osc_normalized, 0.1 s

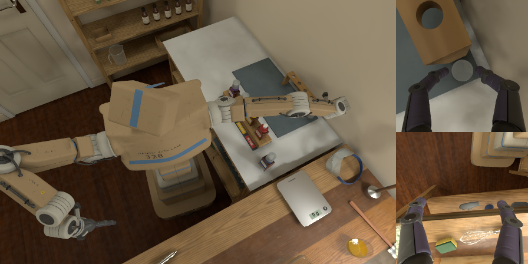R 301 -362 185, 0 0 -100, 0 100 0, 126, tips 0 -74 146, 0 74 147. L 54 831 47, -36 10 -93, 26 97 0, 47, tips 0 32 146, 0 -32 147. Base. Camera 466 26 1145, -41 12 -90, 31 95 -1

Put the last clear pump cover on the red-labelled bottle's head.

[0.000, 0.000, 0.000, 0.000, 0.000, 0.000, -1.00, 0.000, 0.000, 0.000, 0.000, 0.000, 0.000, 0.003, -0.001, 0.001, 0.000, 0.000, 0.000, 0.40, 0.000, -0.008, 0.000, 0.000, 0.007, 0.000, 0.000, 0.000, 0.000]
